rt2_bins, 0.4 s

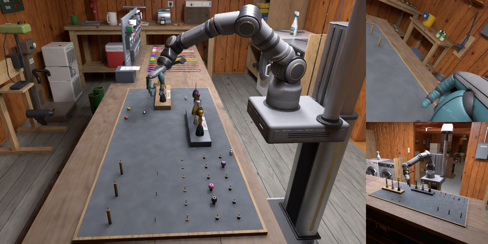R 588 -4 142, -4 28 -96, 89 45 10, 14, tips 13 21 105, 13 58 106, 5 37 62. Base. Camera 535 999 535, -5 -88 -46, -100 5 0

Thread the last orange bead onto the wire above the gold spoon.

0 158 116 112 140 138 73 211 128 128 128 128 128 128 128 128 128 128 128 128
